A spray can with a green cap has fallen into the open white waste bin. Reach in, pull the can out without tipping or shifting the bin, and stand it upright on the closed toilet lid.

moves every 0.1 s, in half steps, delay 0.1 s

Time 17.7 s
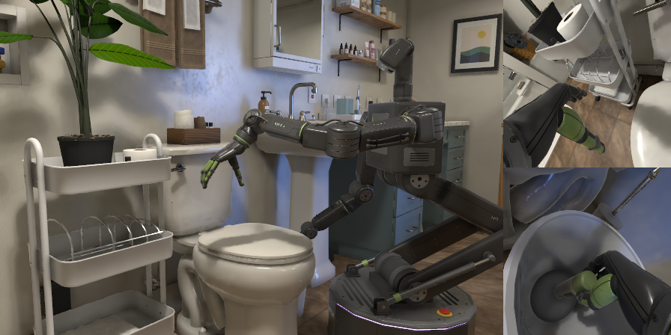C507 R542677709500600500402500519039t515520624i521575625m504573626r488567622l472569609e628586705 L480558577500600500598500517096t515512623i521394624m504394625r487393622l472396602e565520534

R499390498498498501500
R499388498
R500388496e531478542
R500388496
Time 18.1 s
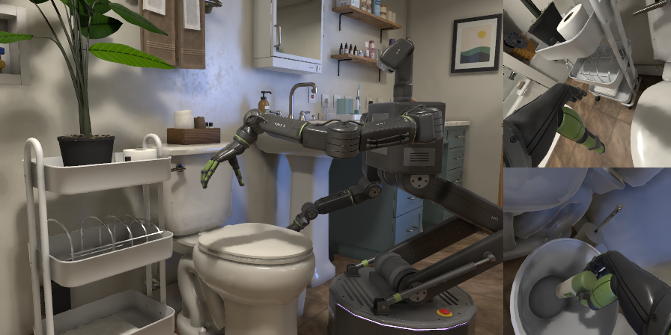C507 R542654709500600500402500519039t515520624i521575626m504573626r488567622l472569609e638582714 L480558577500600500598500517096t515512623i521394624m504394625r487393622l472396602e565520534

R499388498
R499390498
R498388494
R499390484500500500500
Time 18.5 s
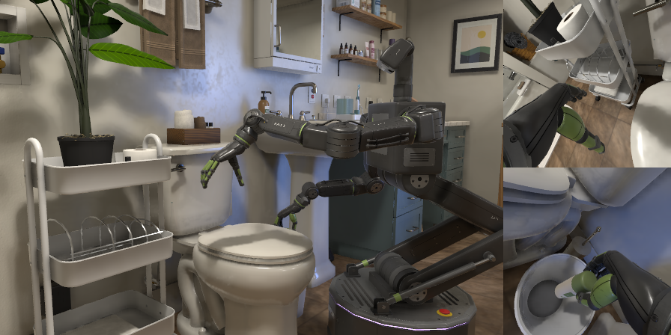C507 R542631709500600500402500519039t515520624i521575626m504573626r488567622l472569609e641578721 L480558577500600500598500517096t515512623i521394624m504394625r487393622l472396602e565520534

R498390475499502503500
R498394471500500504500
R496396464502498506500
R494396461502498506500
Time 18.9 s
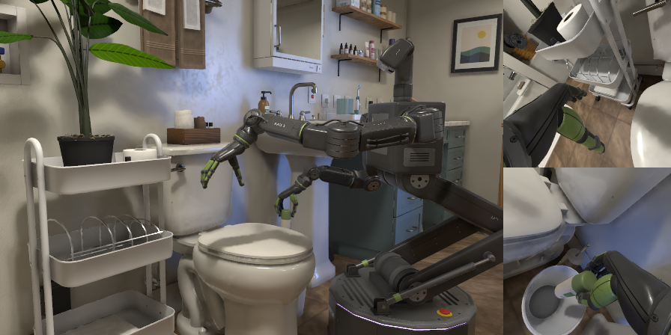C507 R541611704497600500402497520039t515520624i521575626m504573626r488567622l472569609e639577723 L480558577500600500598500517096t515512623i521394624m504394625r487393622l472396602e565520534

R492396458502494506500
R491400456502490506500
R486406452502488506500
R482408445501484509500
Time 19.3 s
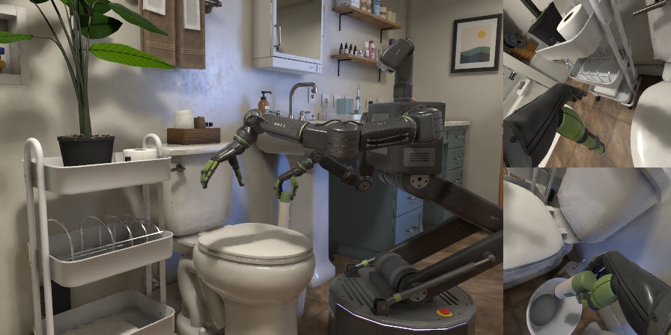C507 R539587694492600501401492513039t515520624i521575626m504573626r488567622l472569609e625577724 L480558577500600500598500517096t515512623i521394624m504394625r487393622l472396602e565520534

R475416435500480507500
R468426428500476504500t501524493m501491497
R461442420500474504500
R457456414499472503500
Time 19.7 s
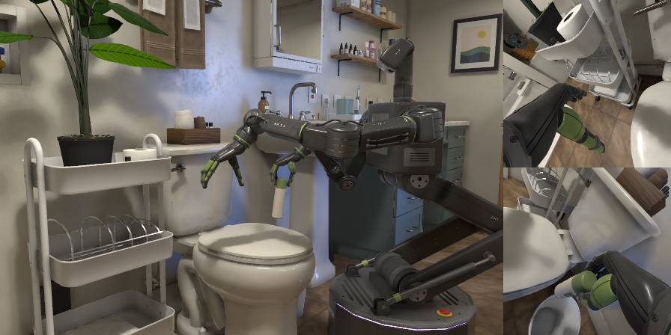C507 R532572678487599500401487497039t515520624i521575626m504573625r488567622l472569609e605575720 L480558577500600500598500517096t515512623i521394624m504394625r487393622l472396602e565520534

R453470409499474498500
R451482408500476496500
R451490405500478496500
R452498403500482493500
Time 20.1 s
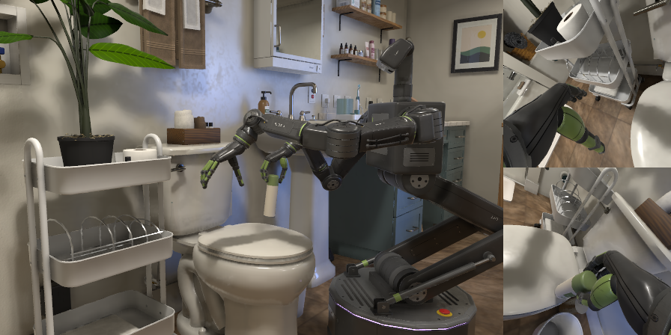C507 R522568658491600498403490478039t515520624i521575626m504573625r488567622l472569609e587572708 L480558577500600500598500517096t515512623i521394624m504394625r487393622l472396602e565520534

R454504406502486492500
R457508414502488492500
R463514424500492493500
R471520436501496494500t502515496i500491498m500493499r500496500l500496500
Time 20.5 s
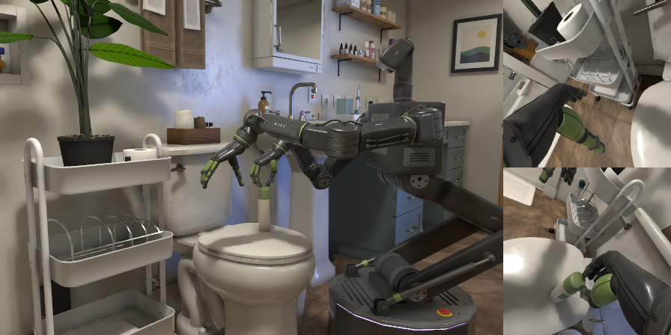C507 R513570639497600499405497469006t516542618i520560622m505565623r488567622l472569609e575569693 L480558577500600500598500517096t515512623i521394624m504394625r487393622l472396602e565520534

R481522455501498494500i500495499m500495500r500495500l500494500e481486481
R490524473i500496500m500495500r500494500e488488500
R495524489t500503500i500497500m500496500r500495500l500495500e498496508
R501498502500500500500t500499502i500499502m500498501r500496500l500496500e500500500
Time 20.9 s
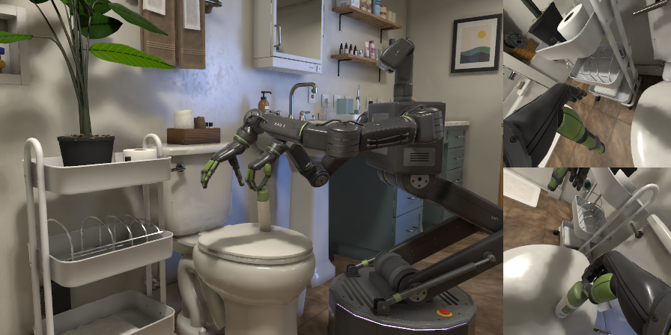C507 R509572631498600499405498468000t517546618i520556622m504560623r488561622l472563609e572566690 L480558577500600501598500517096t515512623i521394624m504394625r487393622l472396602e565520534

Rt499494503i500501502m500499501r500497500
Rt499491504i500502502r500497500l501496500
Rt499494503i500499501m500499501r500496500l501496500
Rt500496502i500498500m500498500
